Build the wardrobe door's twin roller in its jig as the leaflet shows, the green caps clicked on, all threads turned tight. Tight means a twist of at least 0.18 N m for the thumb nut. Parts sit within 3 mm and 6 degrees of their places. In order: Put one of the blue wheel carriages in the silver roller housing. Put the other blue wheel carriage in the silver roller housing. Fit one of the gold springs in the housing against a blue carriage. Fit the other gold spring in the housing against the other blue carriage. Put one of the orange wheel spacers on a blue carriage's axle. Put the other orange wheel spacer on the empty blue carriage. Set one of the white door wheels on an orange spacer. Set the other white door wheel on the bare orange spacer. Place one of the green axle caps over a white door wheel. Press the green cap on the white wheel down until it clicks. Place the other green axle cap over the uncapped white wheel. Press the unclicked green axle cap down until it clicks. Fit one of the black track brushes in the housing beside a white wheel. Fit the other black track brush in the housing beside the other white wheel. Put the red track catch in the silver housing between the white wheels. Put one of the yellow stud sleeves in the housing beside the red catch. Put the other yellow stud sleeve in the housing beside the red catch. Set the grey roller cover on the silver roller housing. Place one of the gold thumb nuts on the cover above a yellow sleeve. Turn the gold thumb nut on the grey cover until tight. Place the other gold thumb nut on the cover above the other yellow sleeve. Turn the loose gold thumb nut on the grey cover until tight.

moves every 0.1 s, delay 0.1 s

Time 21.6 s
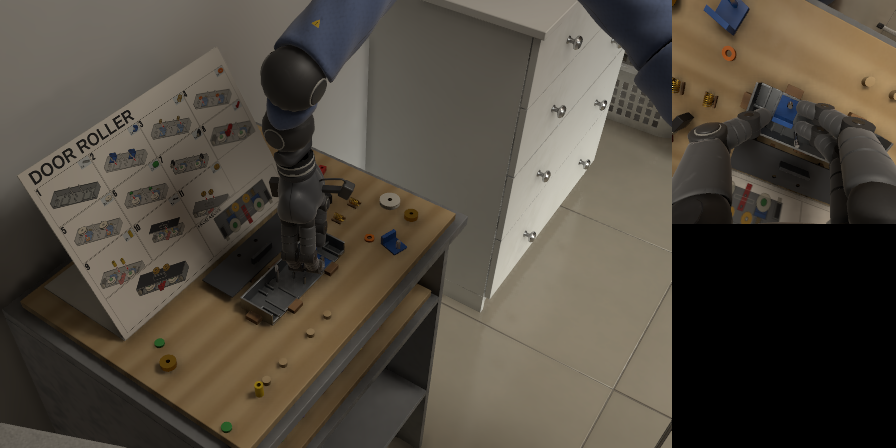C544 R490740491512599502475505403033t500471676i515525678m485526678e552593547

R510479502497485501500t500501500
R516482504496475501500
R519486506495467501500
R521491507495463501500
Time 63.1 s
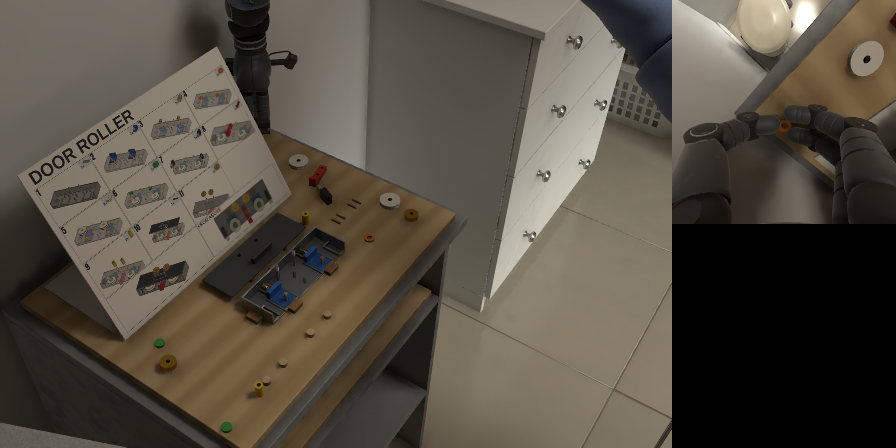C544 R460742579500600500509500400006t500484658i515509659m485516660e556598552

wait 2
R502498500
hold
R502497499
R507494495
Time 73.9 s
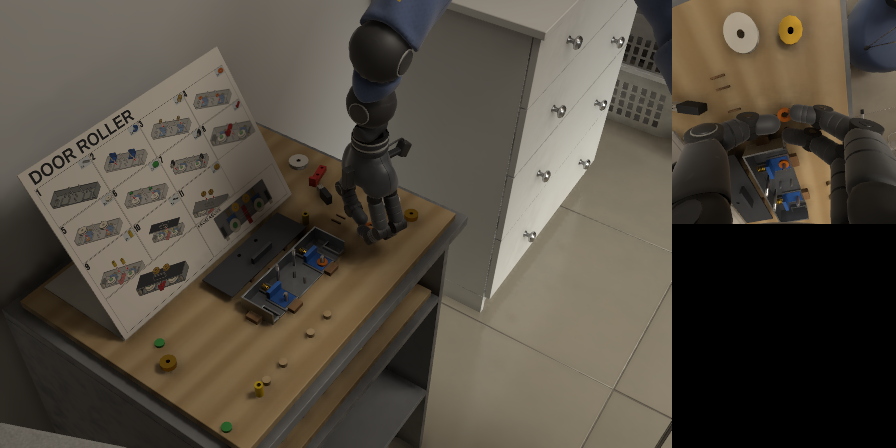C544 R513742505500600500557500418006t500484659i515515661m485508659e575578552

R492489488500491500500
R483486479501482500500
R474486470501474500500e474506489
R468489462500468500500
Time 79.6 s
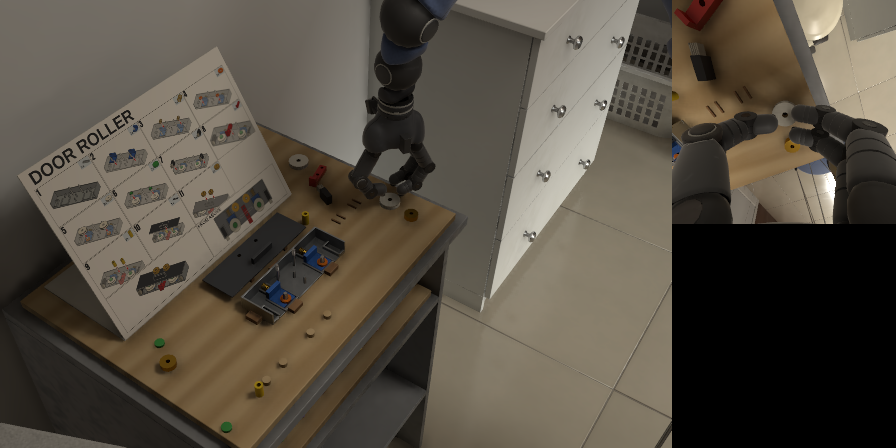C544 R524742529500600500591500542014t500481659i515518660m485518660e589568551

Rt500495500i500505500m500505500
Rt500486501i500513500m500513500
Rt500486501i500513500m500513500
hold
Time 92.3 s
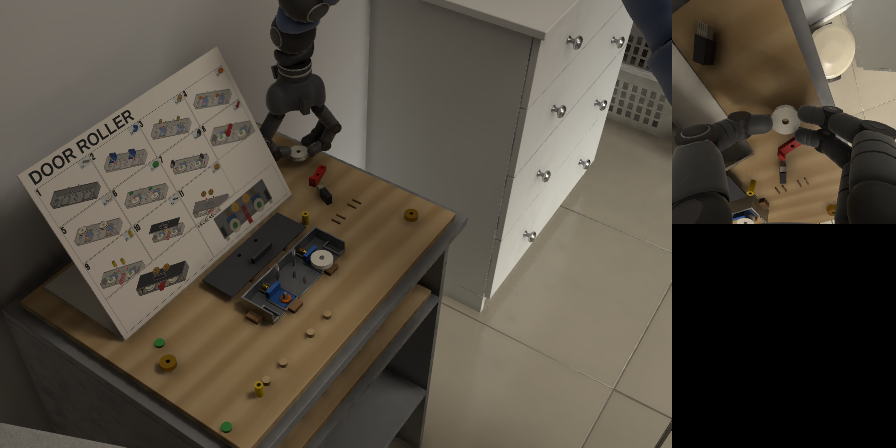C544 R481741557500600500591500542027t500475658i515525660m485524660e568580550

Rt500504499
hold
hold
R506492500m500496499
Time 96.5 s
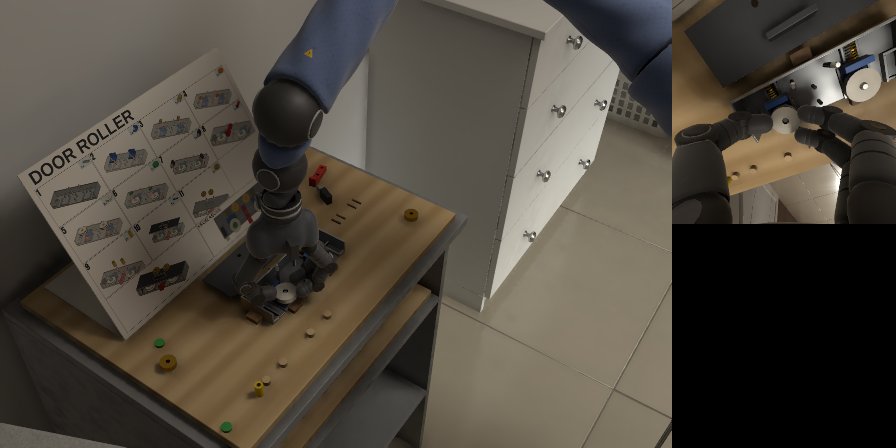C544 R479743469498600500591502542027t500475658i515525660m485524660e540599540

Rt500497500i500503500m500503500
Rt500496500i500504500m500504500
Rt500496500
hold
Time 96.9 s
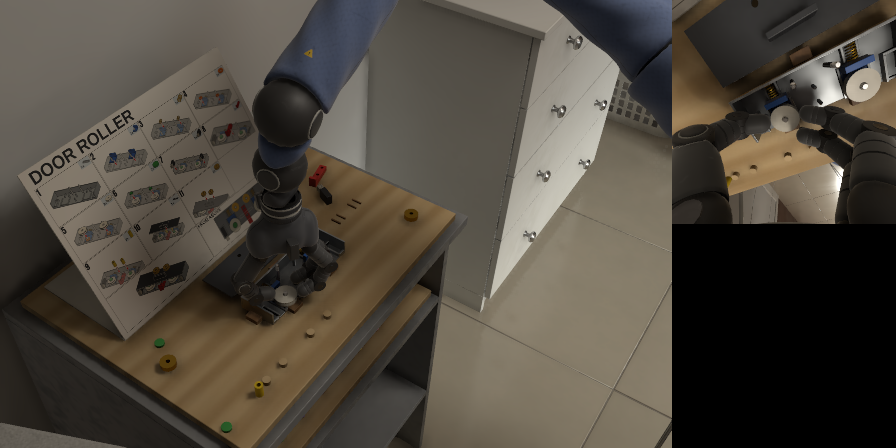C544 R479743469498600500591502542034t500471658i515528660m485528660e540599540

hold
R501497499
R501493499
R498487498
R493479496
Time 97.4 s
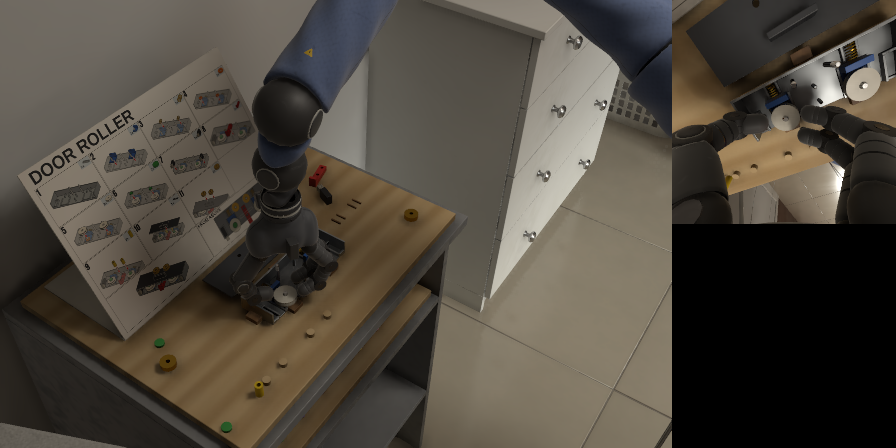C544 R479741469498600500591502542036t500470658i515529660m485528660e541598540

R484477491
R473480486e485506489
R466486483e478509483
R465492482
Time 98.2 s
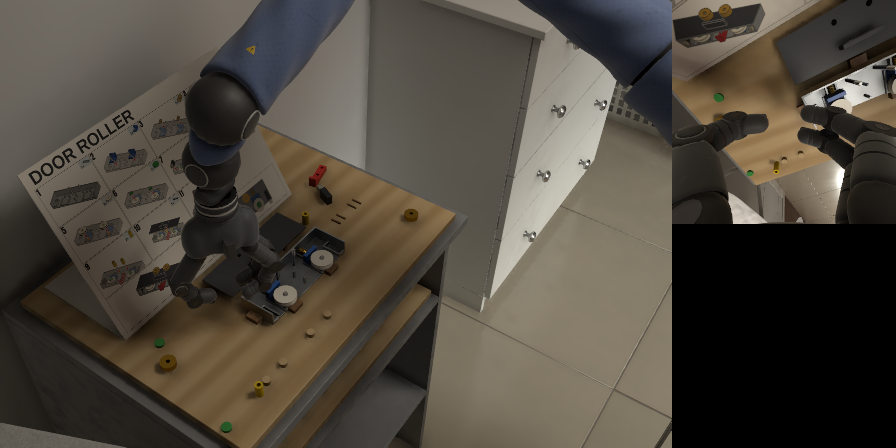C544 R455732457499600500591500542036t500470658i515529660m485528660e526593520

R463505481500500500500e474485447
R462512481e473495447
R464518483e474506454
R474518488e479513470
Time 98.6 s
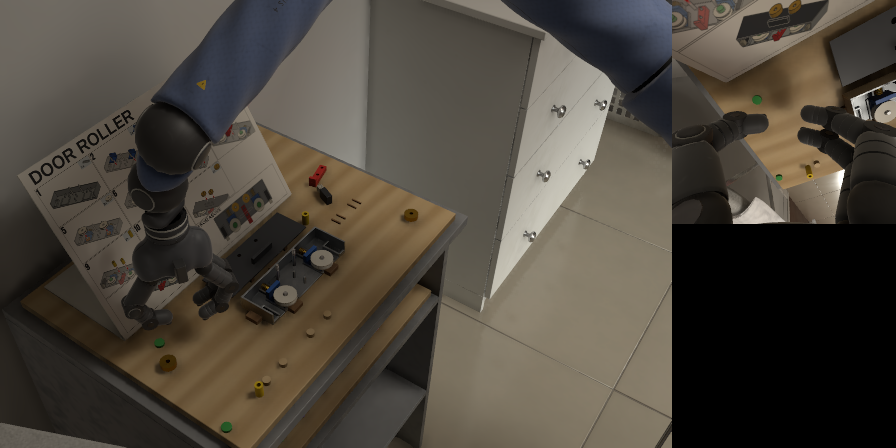C544 R438737448501600501591499542036t500470658i515529660m485528660e515588497

R486514494
R495506498
hold
hold
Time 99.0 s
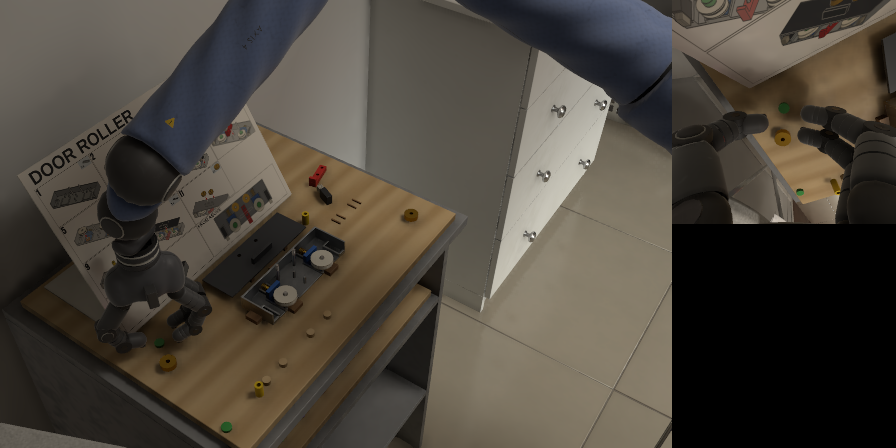C544 R432743446500600500591500542036t500470658i515529660m485528660e512591493

hold
hold
Rt500507500i500495500m500495500
R501498500
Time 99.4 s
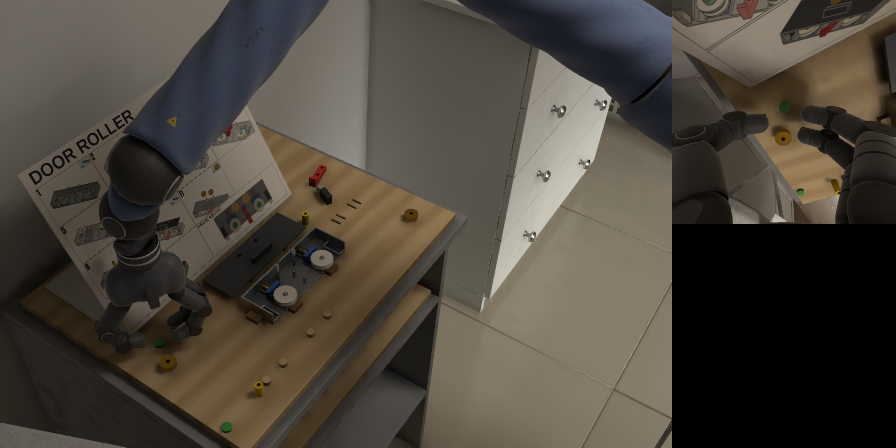C544 R432742446500600500591500542034t500471658i515528660m485528660e512591493

Ri500495500m500495500
Ri500495500m500495500
Rt500501500i500495500m500495500
Rt500502500
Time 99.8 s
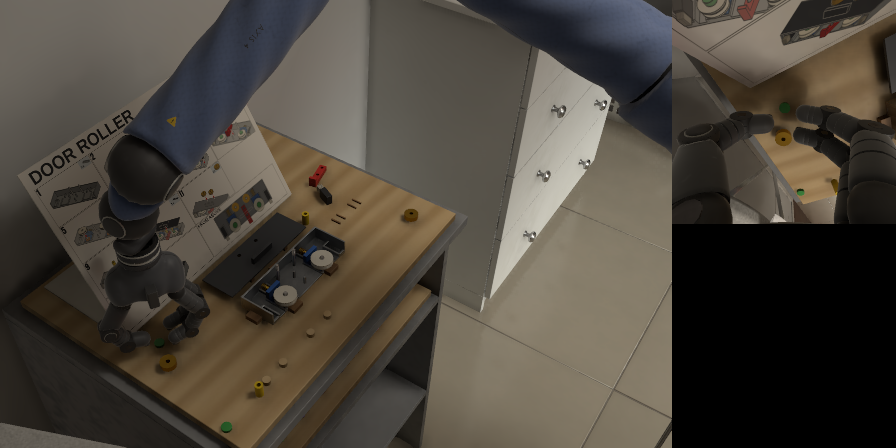C544 R432742446500600500591500542022t500477658i515521660m485521660e512591493

Rt500498500i500499500m500499500
Rt500501499i500498499m500498499
Rt500502500i500499500m500499500
Rt500501499i500499499m500499499
R501500500t500503499i500497499m500498499
R501504500t500501500i500500501m500501500
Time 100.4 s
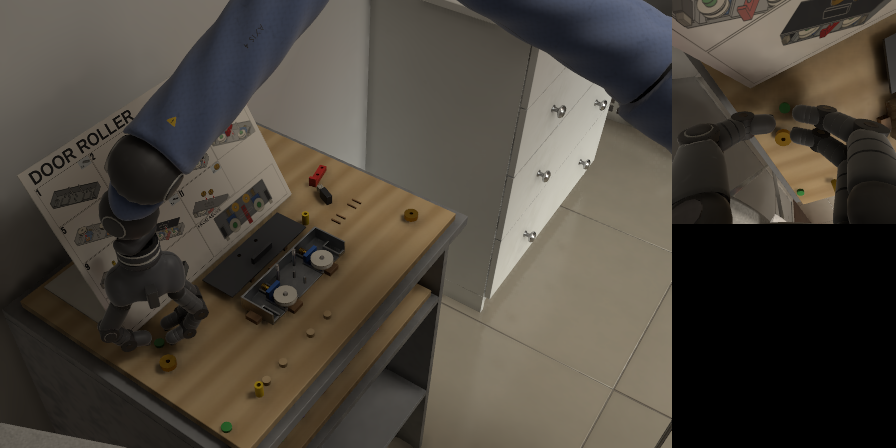C544 R432743446500600500591500542017t500479658i515518659m485518659e512591493

R501508500500499500500t500501501i500501501m500501501
R501512501
R501512501
R502507500
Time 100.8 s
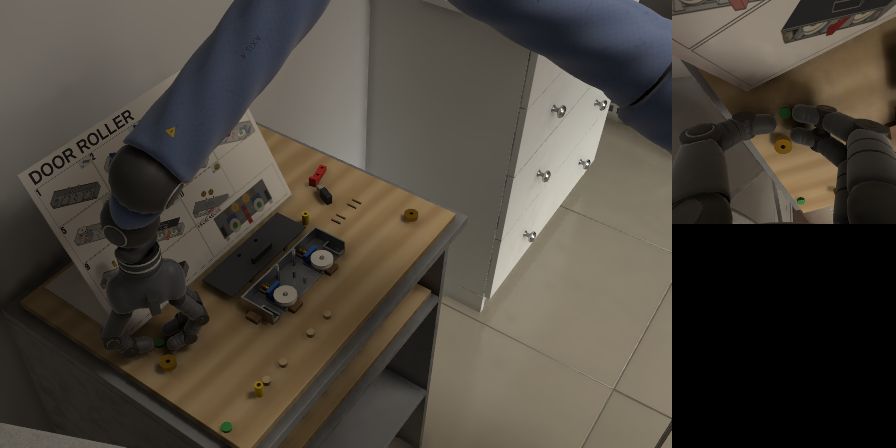C544 R432748446500600500590500543017t500480659i515519660m485519660e510594492

R502502499
hold
hold
Rt500505500i500495500m500495500
hold
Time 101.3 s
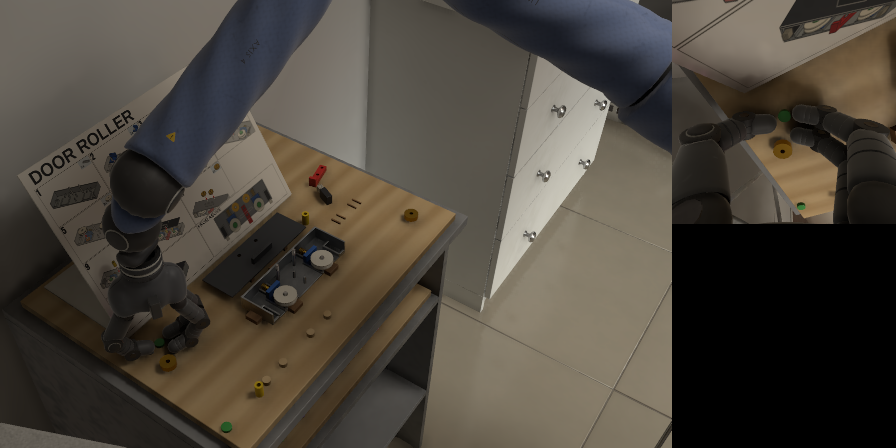C544 R432748446500600500590500543017t500480658i515519660m485519660e510594492

hold
Rt500504500i500495500m500495500
Rm500495500
Rt500498500i500500501
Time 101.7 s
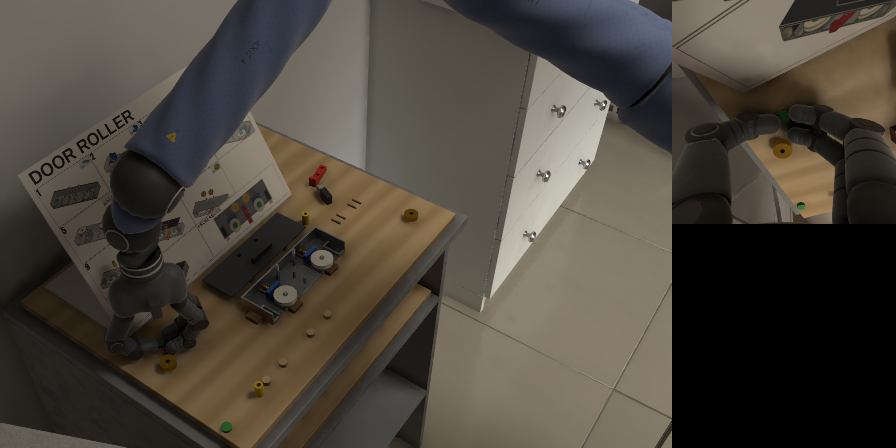C544 R432748446500600500591500543007t500484659i515515660m485513660e510594492

Rt500498500m500495500
Rt500499500m500499500
Rt500502499i500498499
Rt500504499i500497499m500500499
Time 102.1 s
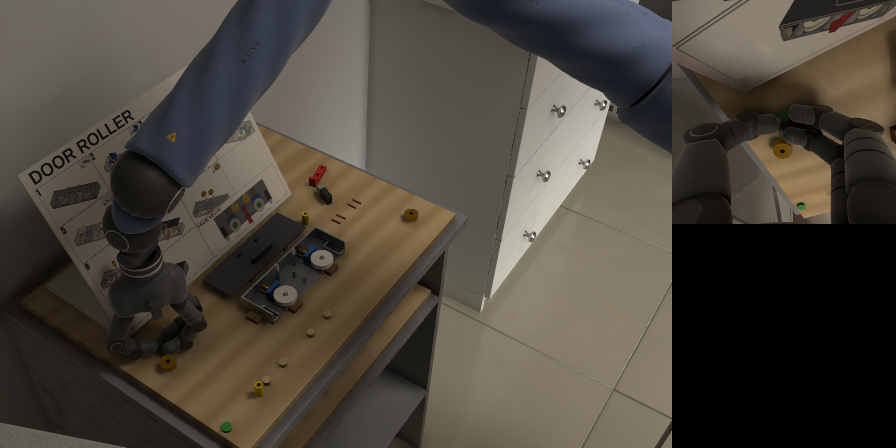C544 R432748446500600500591500542006t500484658i515514660m485509660e510594492

hold
R502497499
R502493499
R501485500m500499500
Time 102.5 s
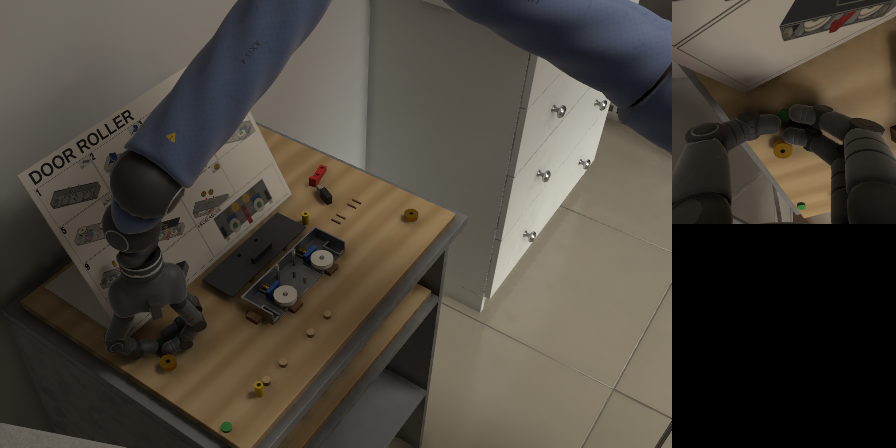C544 R432748446500600500591500542005t500485658i515515660m485509659e510594492

R502481500i500496498
R502482500
R502488500
R501494500
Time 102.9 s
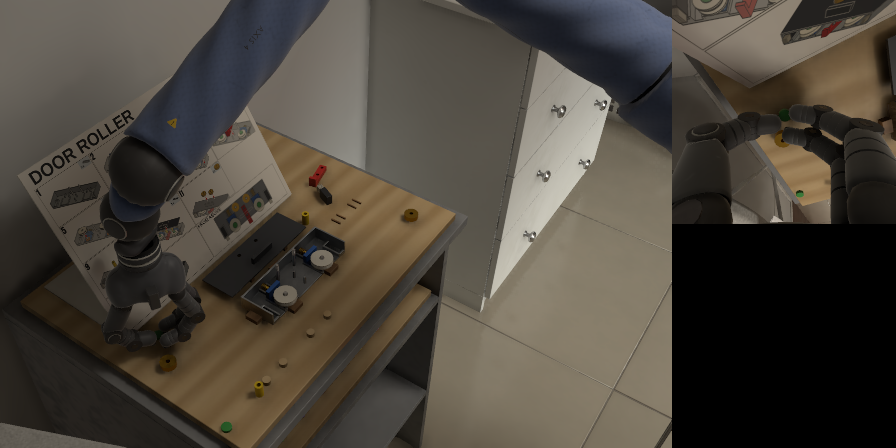C544 R432742446499600500591500543004t500485659i515515660m485509659e512591493

hold
hold
hold
R507493502
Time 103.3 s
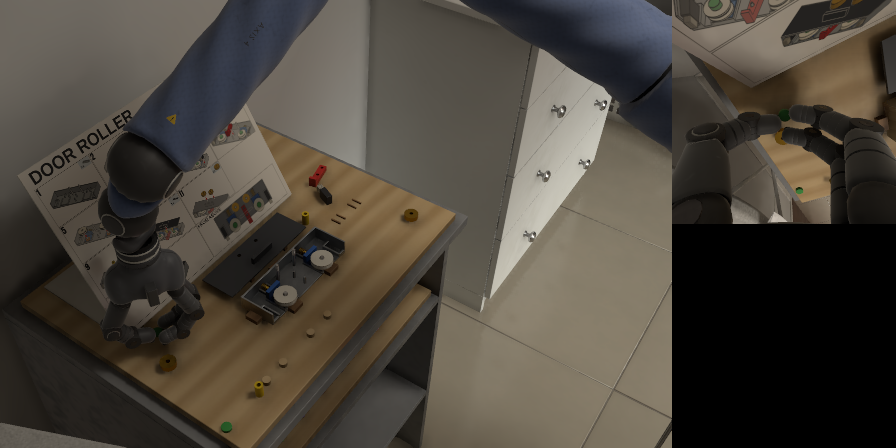C544 R432742446500600500591500543004t500485659i515515660m485508659e512590493

R515488505
R528484512
R540483517
R548487520e524490534
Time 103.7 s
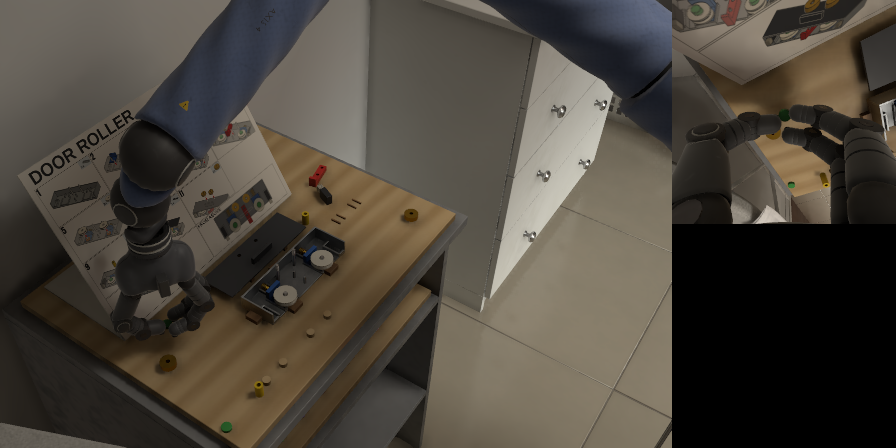C544 R440737450499600500591501542004t500485659i515515660m485508659e519586504

R552492522e525489531
R553497523e526492532
R554500523e526497533
R552506522e523501531
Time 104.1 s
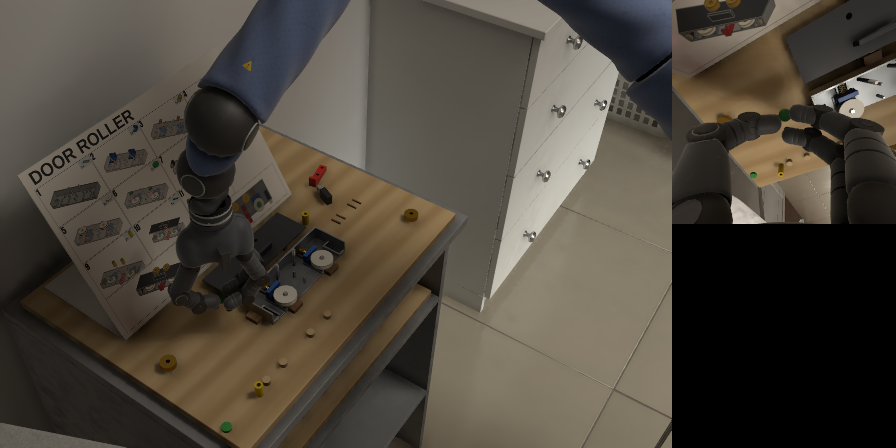C544 R461735459499600500590501543004t500485659i515515660m485508659e532582519

R547510520501500500500e518503525
R534511515e510504516
R522510509
R511506504
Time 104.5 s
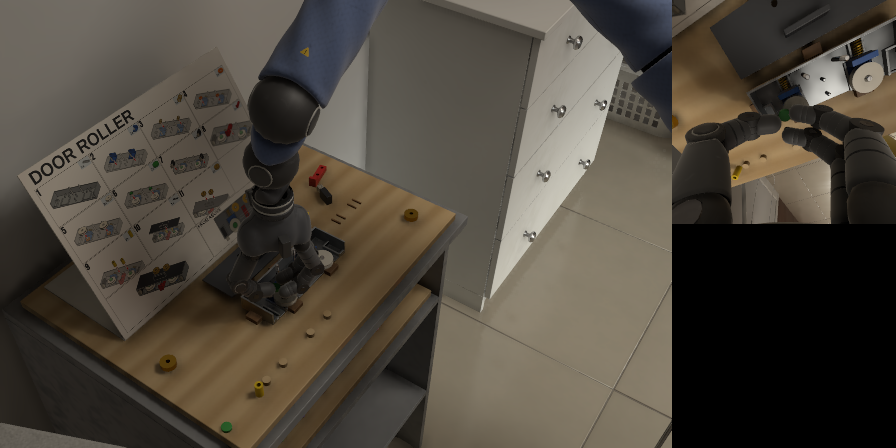C544 R478739467498600500590502543004t500485659i515515660m485508659e538582527

hold
hold
hold
R501499500
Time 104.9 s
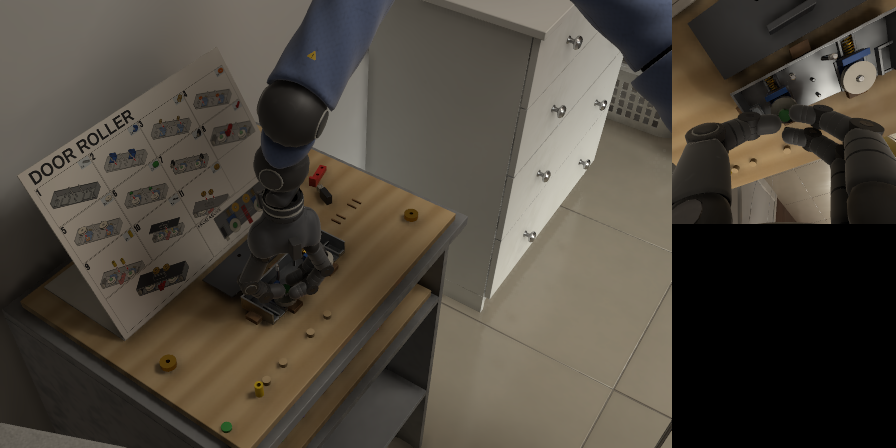C544 R480741467499600501590501543004t500485659i515515660m485508659e539582528

R501500500
R501502499
R500503499500500499500
R500503500
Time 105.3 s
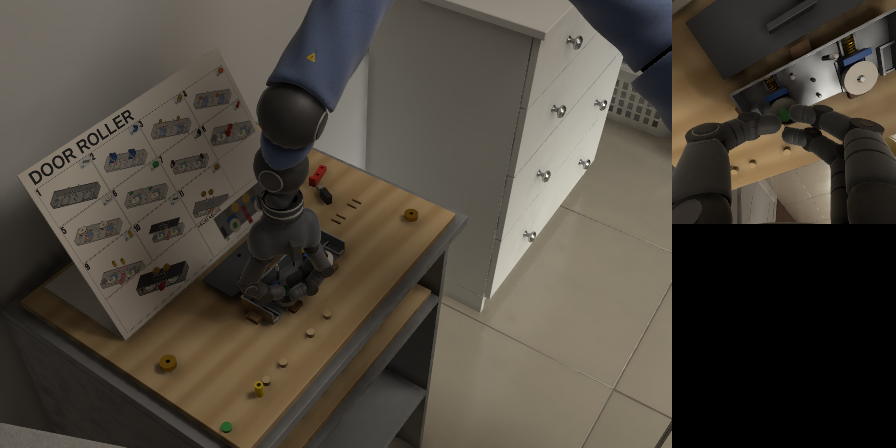C544 R480742467499600501590500543004t500485659i515515660m485508659e537583527

R501501500
hold
hold
hold
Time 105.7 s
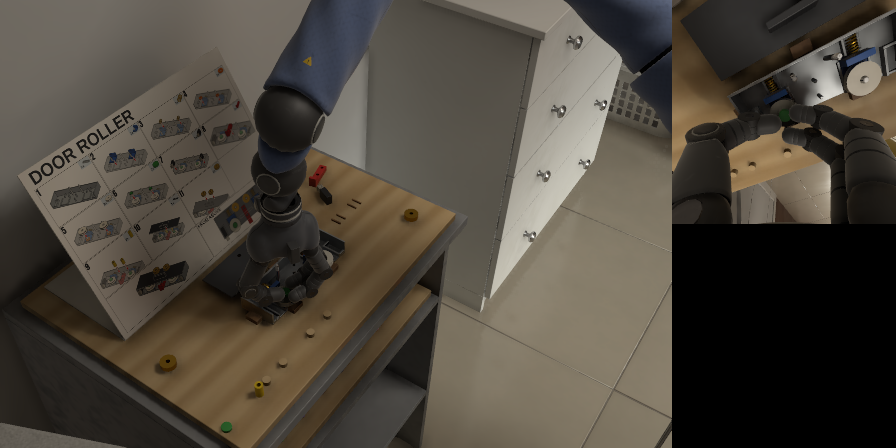C544 R480743467500600501590500543004t500485659i515515660m485508659e537584527

hold
hold
Rt500501499i500498499
Rt500500499i500499500
Rt500498500i500502500m500502500
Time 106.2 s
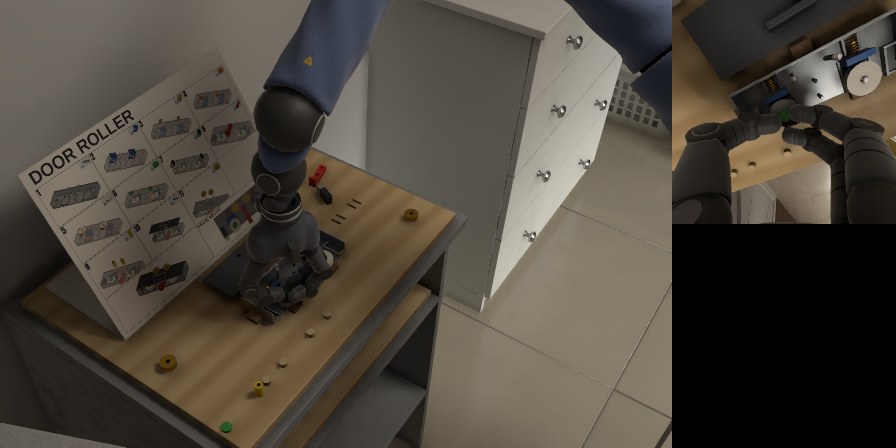C544 R480743467500600501590500543004t500485658i515515660m485508659e537584527

Rt500497500i500503500m500503500
Rt500496500i500504500m500505500
Rt500498500i500501500m500506501
Rm500505501
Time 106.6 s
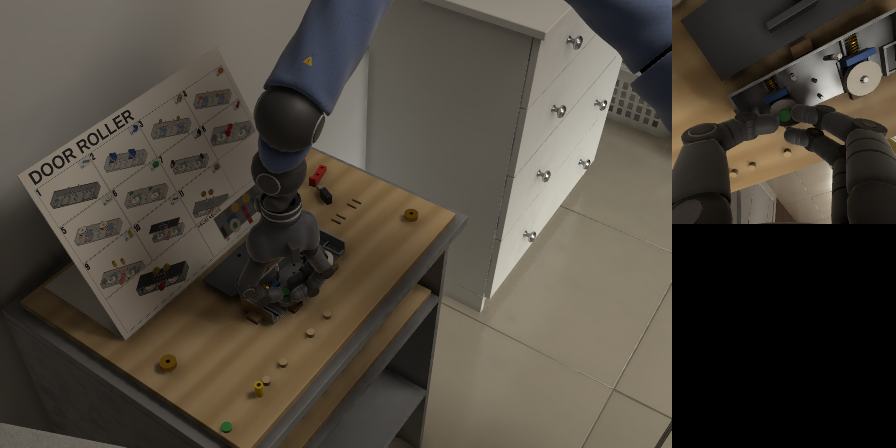C544 R480743467500600501590500543012t500481658i515518660m485513659e537584527

Rm500504501
R501497500
R501494500
R503493502
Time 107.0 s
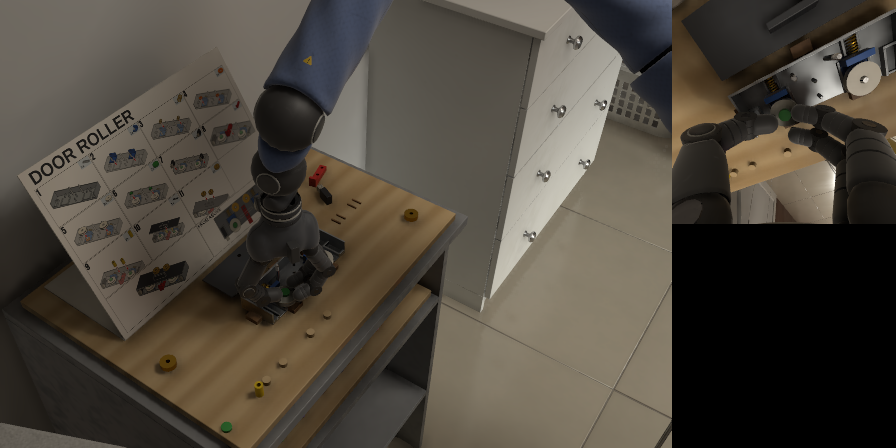C544 R480742467500600501590500543013t500482658i515517660m485517660e537583527

R507493505
R509495507
R509499508
R507504506
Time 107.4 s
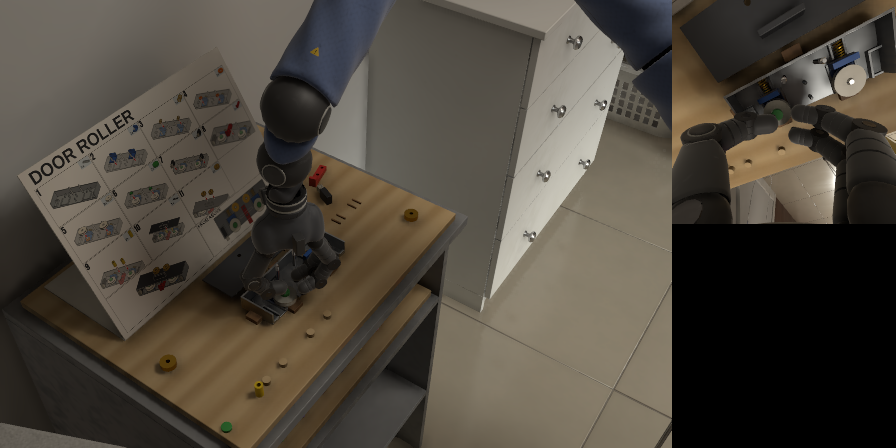C544 R482740470500600500590500543013t500482658i515517660m485517660e540582529

R504509503
R502513500
R503517500
R504519500500501499500t500498504
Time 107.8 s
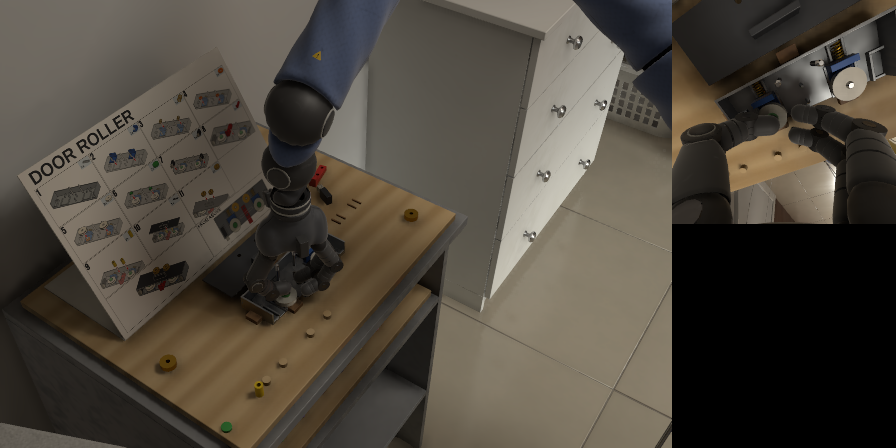C544 R482744470498600500590501543010t500484653i515517660m485517660e539584530

R506520501t500496507
R507520502t500495510
R508519502t500493513
Rt500492515
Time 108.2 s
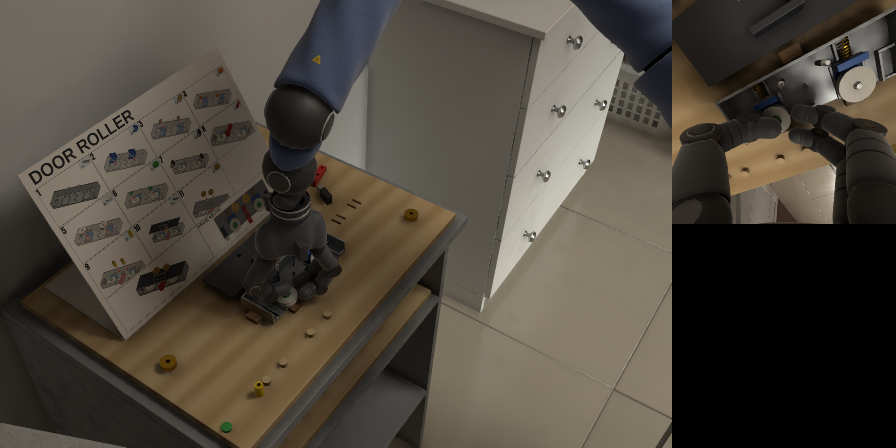C544 R482745470497600499591503542009t500486649i515517660m485517660e539586531

Rt500491517
Rt500489518
Rt500487519
Rt500486519
R509517502t500485519
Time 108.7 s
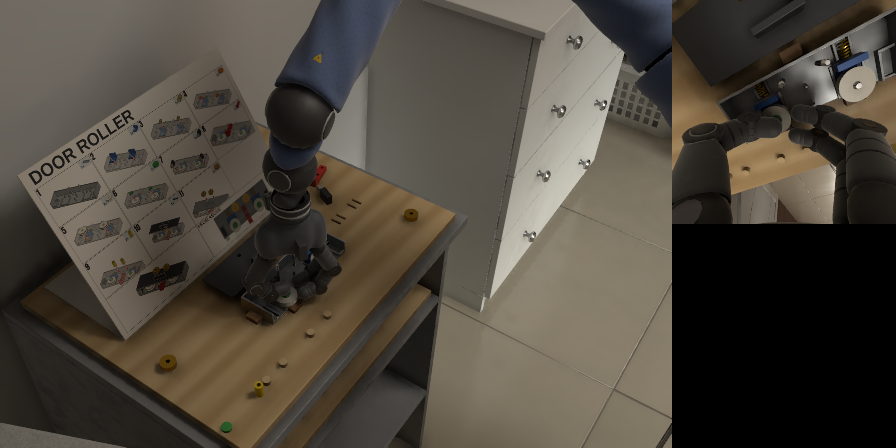C544 R482744470497600499591503542008t500486651i515517660m485517660e539586531

R508512502t500485519
R507505502t500485518
R506495501t500485516
R504488500t500485512e502490494
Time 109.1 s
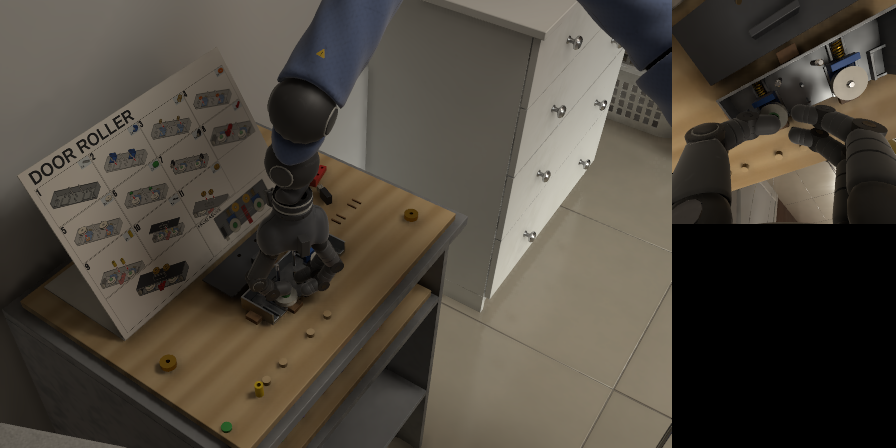C544 R483742471498600499591502542011t500483661i515517660m485517660e542583531

R502484499
R502485499t500491503
Rt500505493
R502496500t500510490
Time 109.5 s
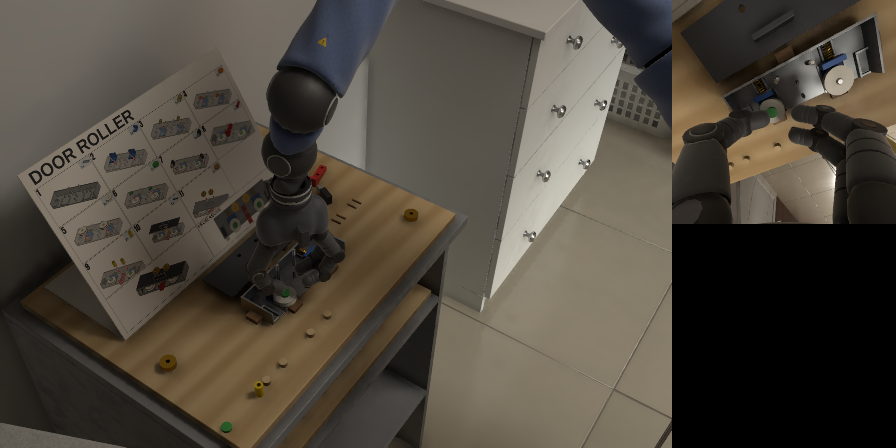C544 R483737471500600500591500542024t500470670i515517660m485517660e544579530

Rt500510491
Rt500505495
R500496496500502500500t500501497i500502500m500502500
R498492490500506500500t500499499
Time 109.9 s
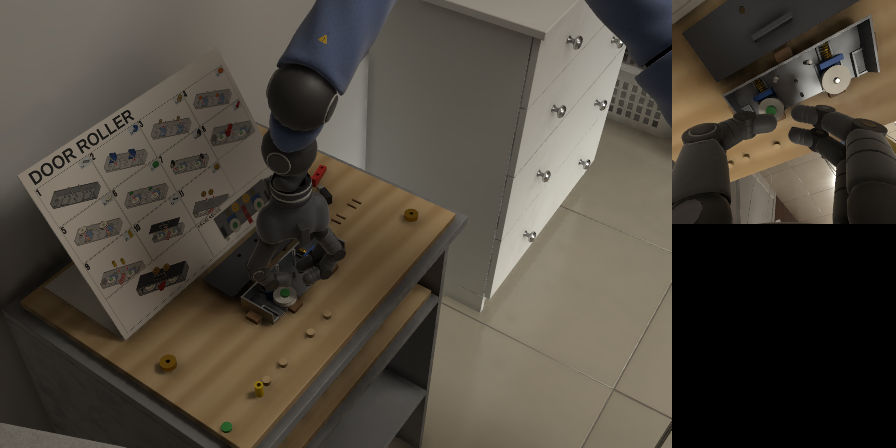C544 R483737471500600500591500542014t500481660i515517660m485517660e543579529

R493488478500514500500m500502500
R487487464500523500500
R483489453500529500500
R481493449500532500500e468512472
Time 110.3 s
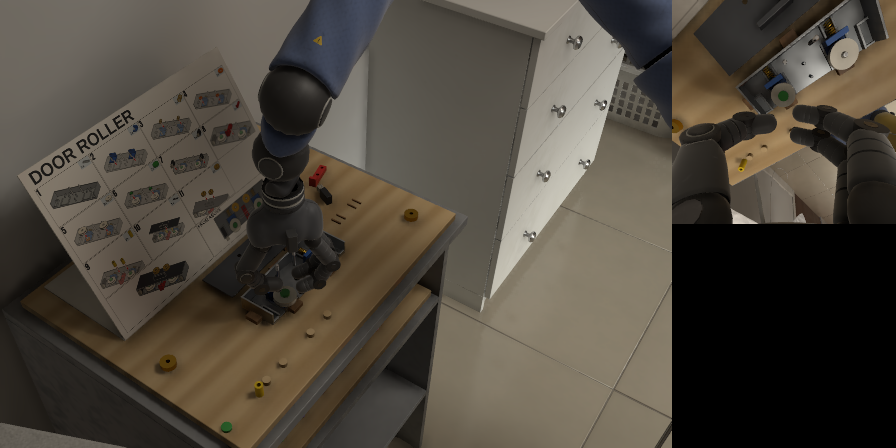C544 R479732459500600500598500517017t500480659i515519660m485519660e536581524

R482497449500533500500e468510468
R483499451499532500500e470510467
R483501453499531500500
R483503454499531500500
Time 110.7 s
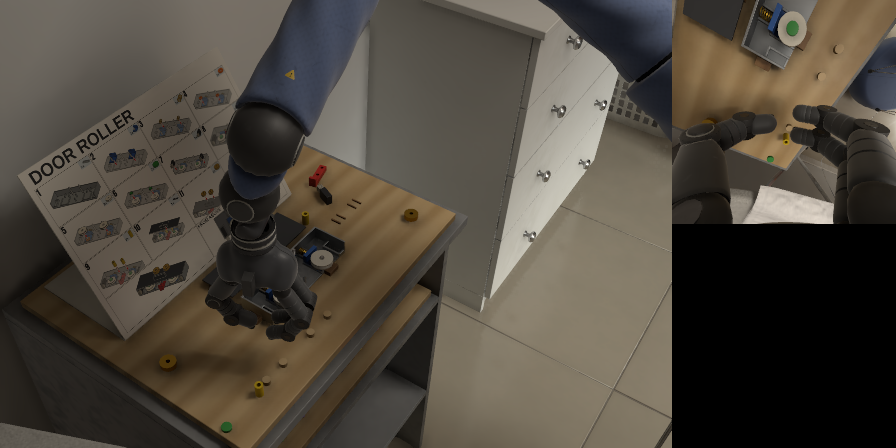C544 R471731437501600501595500470017t500480659i515519660m485519660e523583508

R483506453499531500500
R483511453499531501500
R484518455499529501500
R488520465499523501500
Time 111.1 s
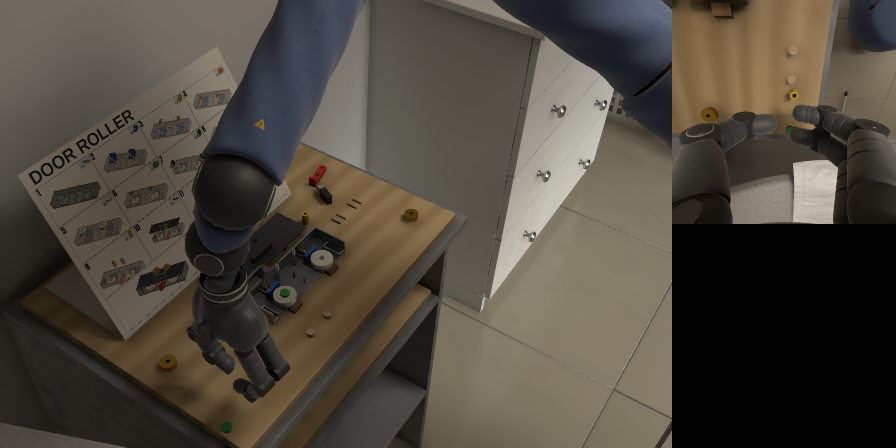C544 R464735420501600501576500435017t500480659i515519660m485519660e515586495

R492517478499515500500
R497509490499507501500
R500503497499502501500
hold
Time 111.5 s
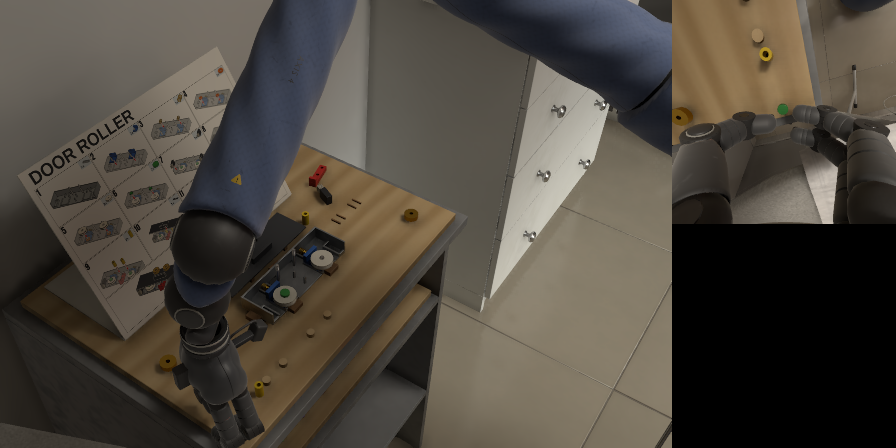C544 R460743409500600501557500418017t500480659i515519660m485519660e508592484

R501498500
hold
R501501500
R500504501
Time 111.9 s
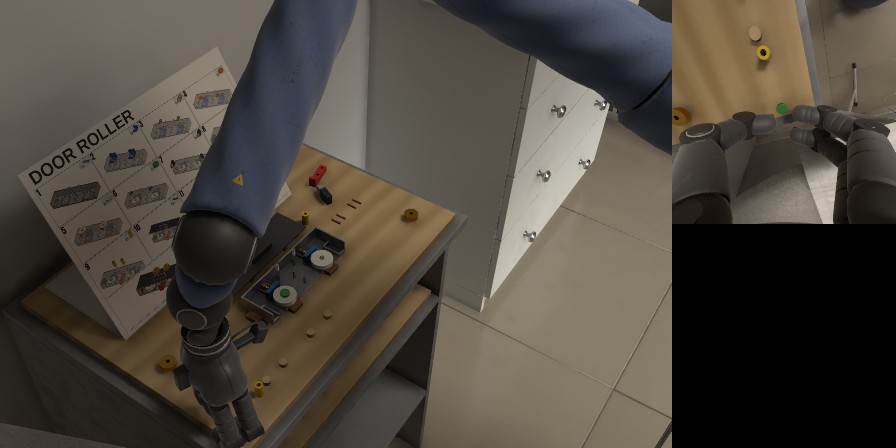C544 R460743408500600500558500418017t500480659i515519660m485519660e508592484

R500508501
R500512501
R500512501
R501507501
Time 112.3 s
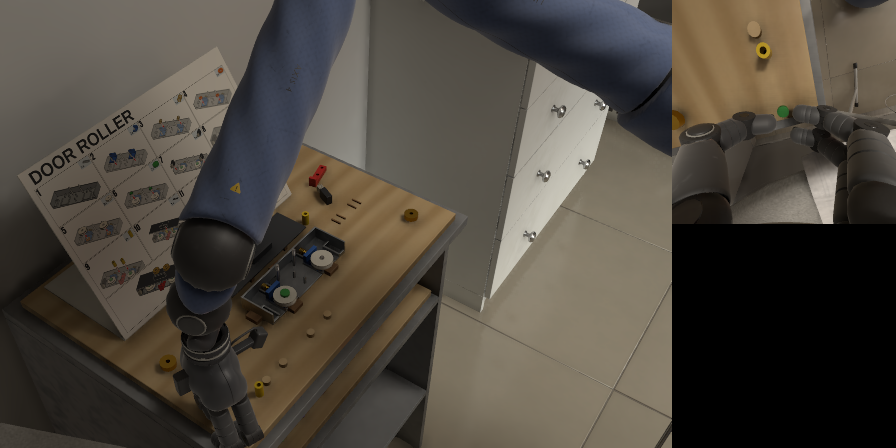C544 R459747409500600500558500418017t500480659i515519660m485519660e507595483

R502502500
hold
hold
Rt500505500i500495500m500495500
hold
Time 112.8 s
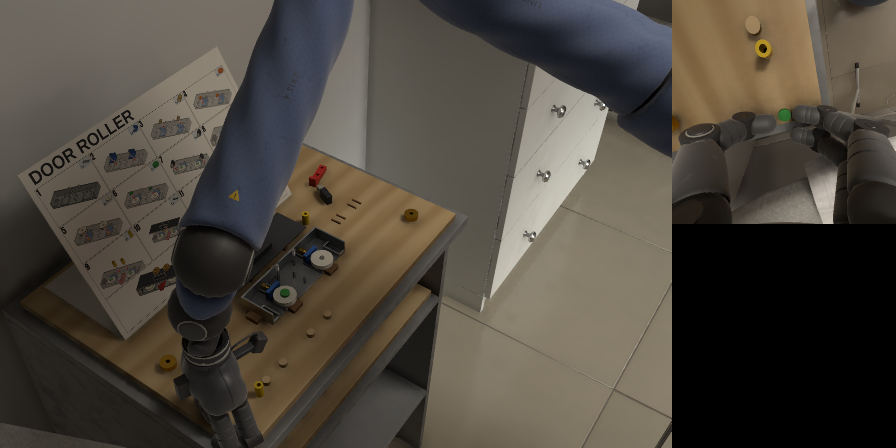C544 R459748409500600500558500418017t500480658i515519660m485519660e506595483

Rt500505500m500495500
Rt500504500i500495500m500495500
Ri500495500m500495500
Rt500503500i500495500m500495500
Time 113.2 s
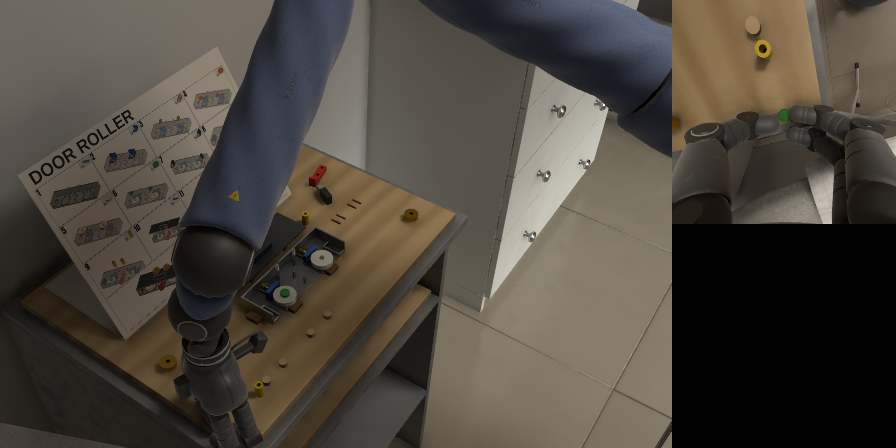C544 R459748409500600500558500418007t500484658i515515660m485513660e506595483

Rt500498500i500500499m500495500
Rt500501499i500498499m500500499
Rt500503498i500497498m500500499
Ri500497499
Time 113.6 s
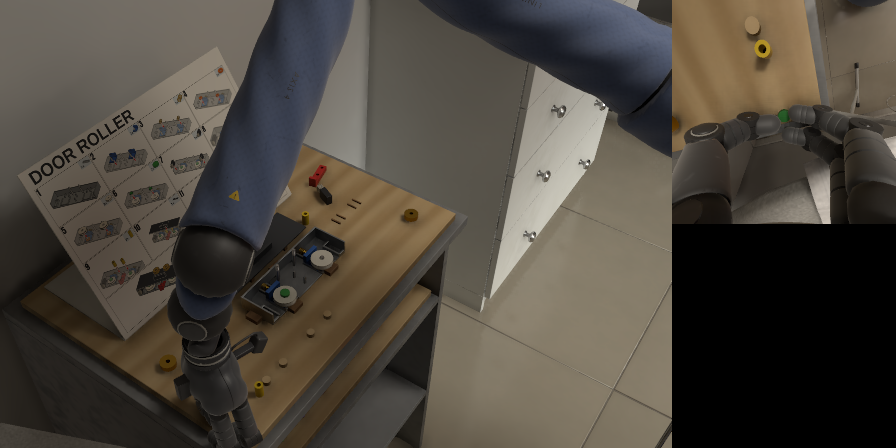C544 R459749409500600500558500418005t500484658i515515660m485509659e506595483

hold
R502498500
R502495500
R502488500
R501482500
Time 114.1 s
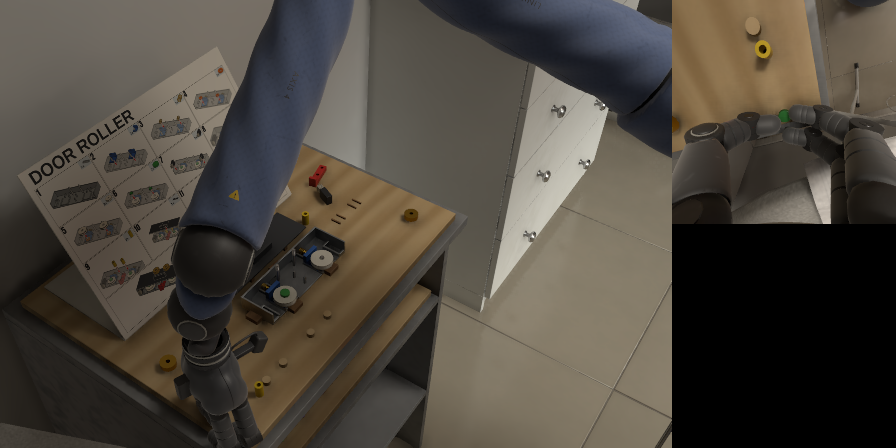C544 R459748409500600500558500418005t500485658i515515660m485509659e507595484

R501482500
R501486500
R501492499
hold
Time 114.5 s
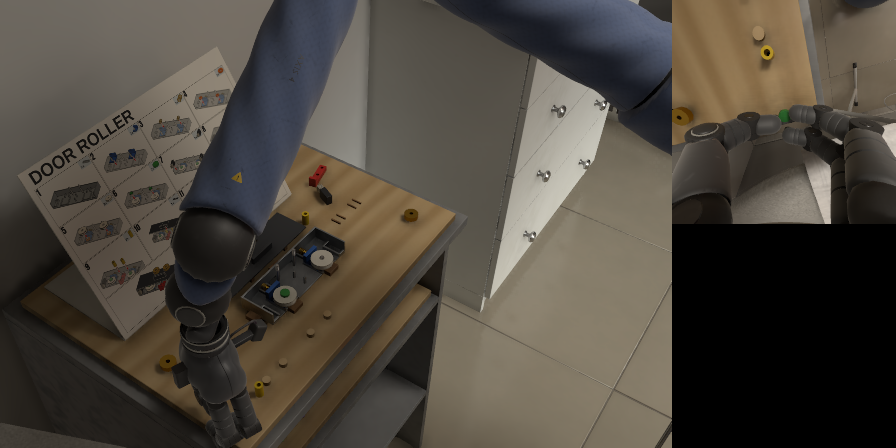C544 R459741409500600500558500418005t500485658i515515660m485509659e509591485

hold
R502498500
hold
hold
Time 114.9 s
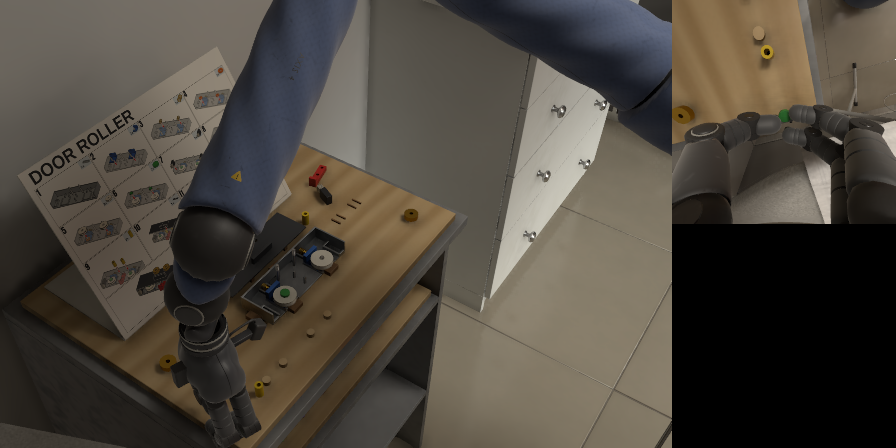C544 R459741409500600500558500418005t500485658i515515660m485509659e509591485

hold
hold
R505494507500503500500
R509489516500506500500
R514485532500511500500t500502499i500495498
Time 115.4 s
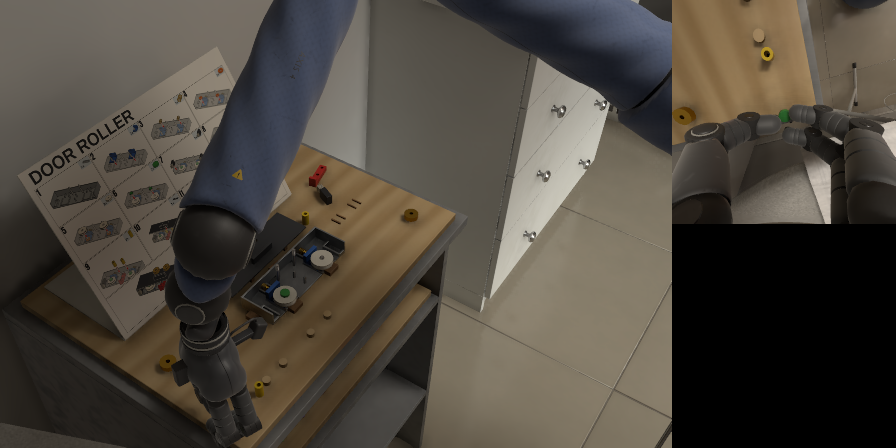C544 R460740411500600500555500417005t500485658i515515660m485509659e511591490

R519485545500515500500
R522488550501517500500
R522491550501517500500
R519494545501516500500
